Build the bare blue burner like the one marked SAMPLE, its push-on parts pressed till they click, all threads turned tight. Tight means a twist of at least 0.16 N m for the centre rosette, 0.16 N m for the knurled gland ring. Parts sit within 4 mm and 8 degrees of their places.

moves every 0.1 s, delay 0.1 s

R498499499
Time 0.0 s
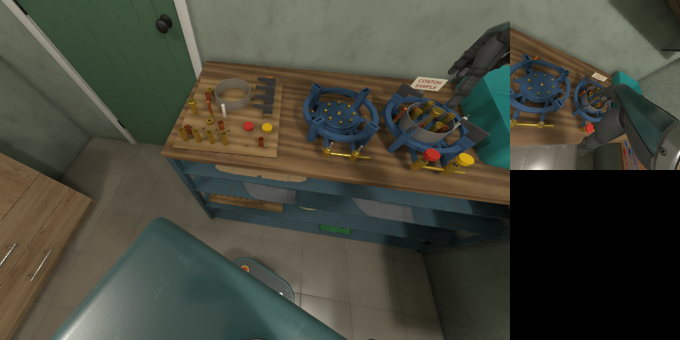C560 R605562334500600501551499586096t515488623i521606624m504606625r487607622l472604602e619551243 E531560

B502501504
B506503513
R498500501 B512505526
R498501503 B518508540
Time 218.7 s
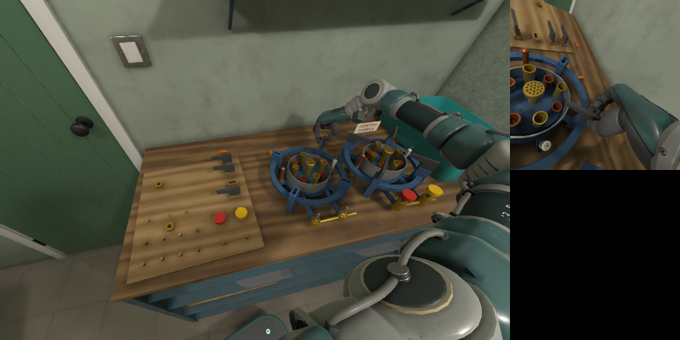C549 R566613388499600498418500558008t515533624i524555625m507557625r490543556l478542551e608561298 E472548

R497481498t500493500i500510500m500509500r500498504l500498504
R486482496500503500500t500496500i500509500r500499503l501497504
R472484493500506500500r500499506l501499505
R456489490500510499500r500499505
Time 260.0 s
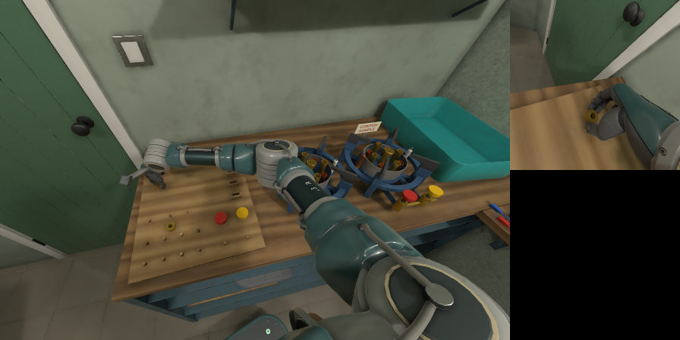C549 R416640357501600501421500561023t515527625i524565626m507566625r490541566l479539560e517583326 E472548

Rm500495500
Rt500506498i499496499m500499499l500500499
Rt501512498i499494499m500498499r500500497l500500498
Rt502519495i499491498m499495497l500500497
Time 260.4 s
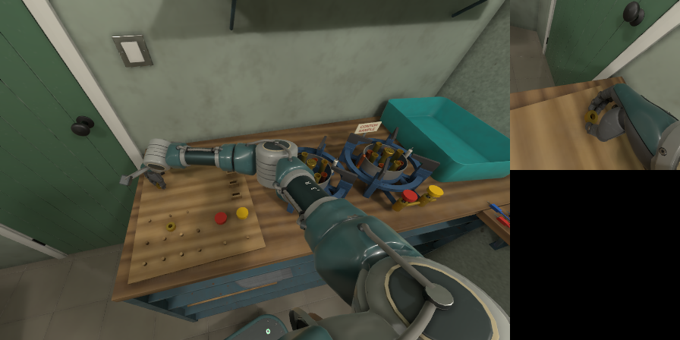C549 R416640357501600501421500561021t515527624i524562625m507563625r490540566l479539559e516583326 E472548

Rt502522494i498489497m499492497r500500497
Ri498488496m499491496r500500497l501500498
Rl501501498
R500498499t503521493r500500497l501501498
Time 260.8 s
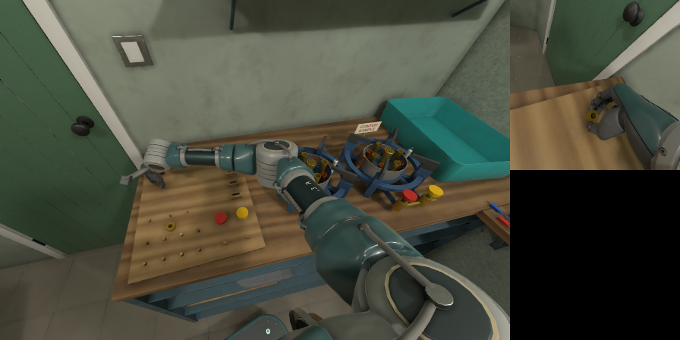C549 R416640357501600501421500561018t514529624i524562626m506563625r490540562l479540556e517583326 E472548

R500494498i498488496m500491496r500500497l500500498
R500488498t503522493l500500498
R500483499i497487496m500490496r499501497l500500498
R502476499t504523492l500500498
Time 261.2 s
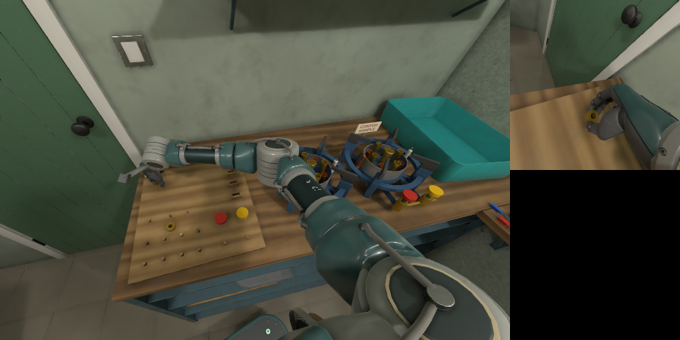C549 R416637357501600501421500561018t514529624i525562626m506563625r491540559l479540553e517582327 E472548

R506469498t504524492l500501498e507484507
R516461496i498486495r500501499e517480510
R526457494l500501499e528481510
R537458493t503526490i498485494m500489495r500501499e537484509
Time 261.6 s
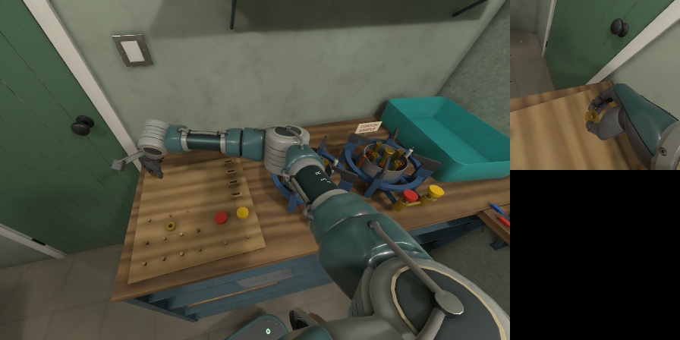C549 R421622356501600501421500561018t515529624i524562626m506563625r490542557l479541551e522575330 E472548

R544464491t503527490i497485494m500488495r500501499e544486507
R545472491e544489504
R542481491t504527490e540491501
R532491493e532495499
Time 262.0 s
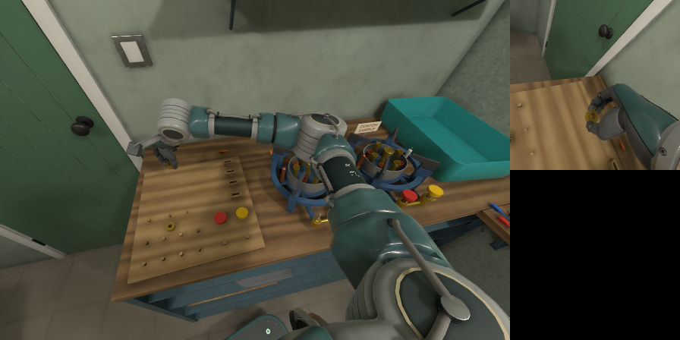C549 R439609353500600501421499561018t514529624i524562625m507563625r490542556l478541551e539569333 E472548

R522499495
R511502496
R503501498
hold
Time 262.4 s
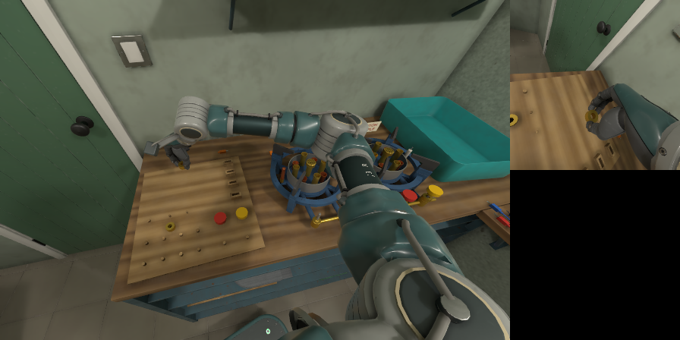C549 R448608351500600501421500561018t514529624i524562625m507563625r490542556l478541551e549568333 E472548

hold
B499500500
B492502500
B478506500
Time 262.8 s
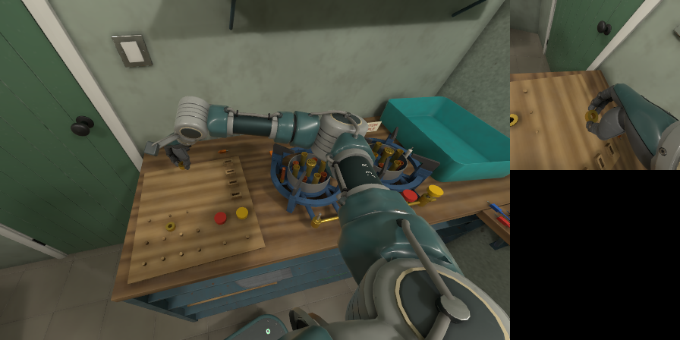C549 R448608352501600501421500561018t514529624i524562625m507563625r490542556l478541551e550568333 E472548

R500498496500500500500 B462510500
B451513499
B446514499
B447513500
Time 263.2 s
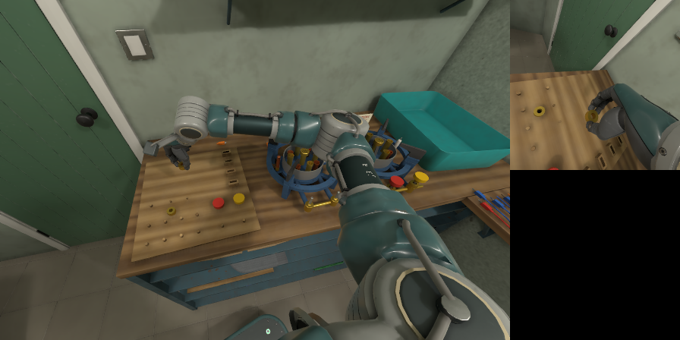C549 R448608351501600500421500561018t514529624i524562625m507563625r490542556l478541551e549567335 E472548

B454512500
Rt505527490 B466509500
B480505500
hold
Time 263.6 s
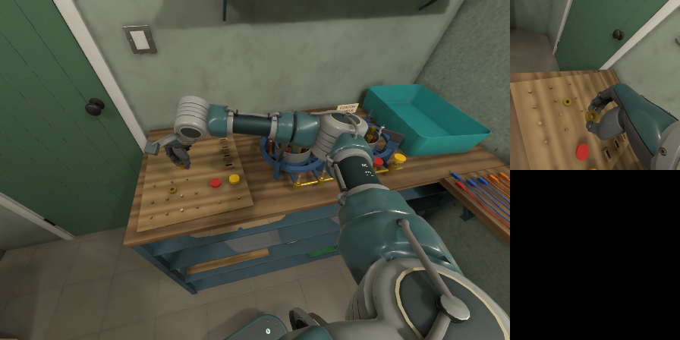C548 R447608353501600501421500561018t515529624i524562625m507563625r490542556l478541551e549568335 E472548

hold
hold
hold
hold
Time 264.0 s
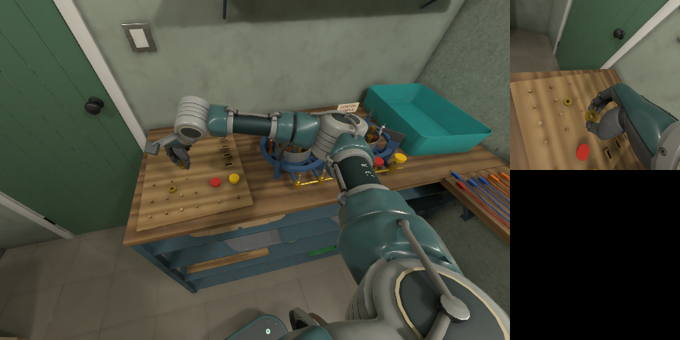C549 R448609352501600500421501561018t515529624i524562626m507562625r490542556l478541551e550568332 E472548

hold
hold
hold
hold
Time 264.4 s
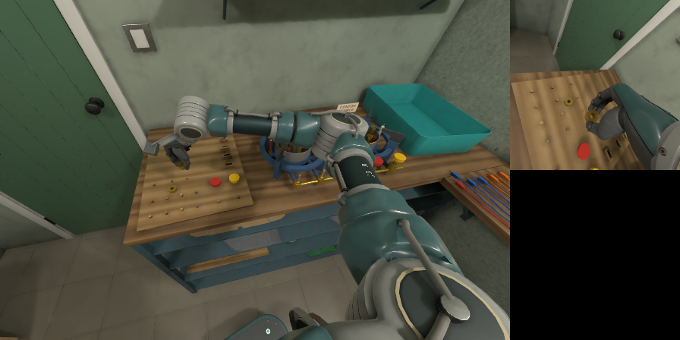C549 R448608352501600500421500561018t515529624i524562626m507562625r490542556l478541551e549568333 E472548

hold
R509493499500496500500
R521488499500491500500
R537488501500485500500
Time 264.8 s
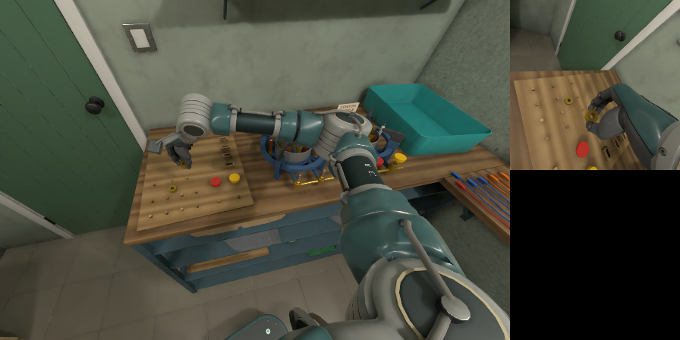C549 R451606352501600500418501558018t515529624i524562626m507562625r490542556l478541551e552567332 E472548

R549491501500479500500
R558494502500475500500
R562496503500473500500
R564499502500473500500
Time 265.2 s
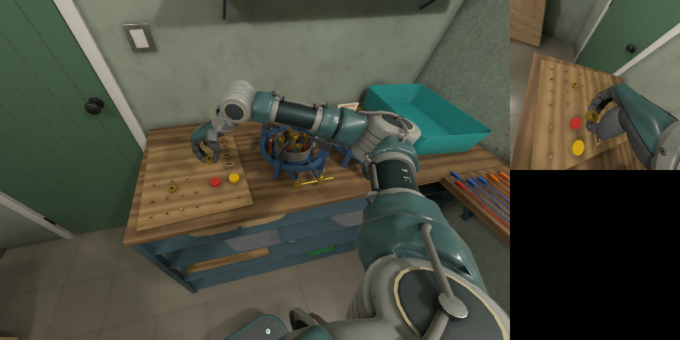C549 R472603353501600500404501529018t515529624i524562626m507562625r490542556l478541551e571566327 E472548

R564501502500473500500
R564502502499472500500
R564502503499472500500e526494481
R564504503500472499500e522492483
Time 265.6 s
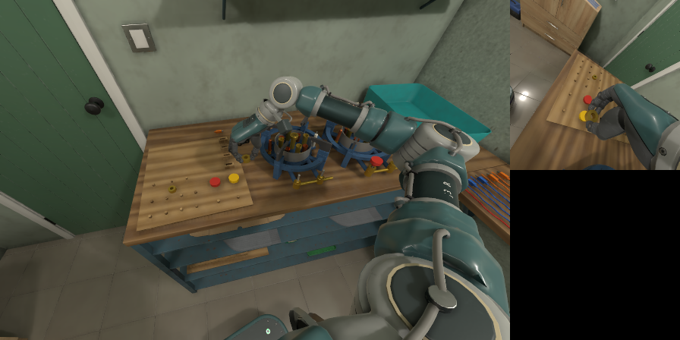C549 R500604355500600500401500488018t515529624i524562626m507562625r490542556l478541551e589565317 E472548

R564505502500472499500
R564506502499472499500
R564508502499472499500
R564510502499472499500
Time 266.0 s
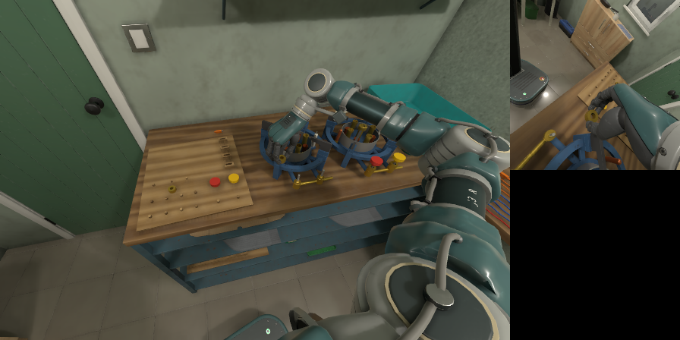C549 R528606356500600500414500449018t515529624i524562626m507562625r490542556l478541551e598562310 E472548

R563512502499473499500
R558514501500475499500
R551517501500478499500
R536518500499484499500
